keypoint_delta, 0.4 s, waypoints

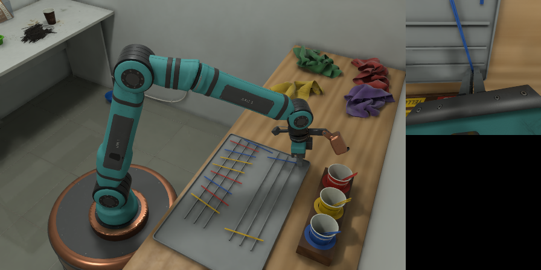R 362 955 907, 19 98 -6, 28 1 96, 5. Camera 977, 0 67 74, 100 0 0

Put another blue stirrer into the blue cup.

R496454480506498492509498500
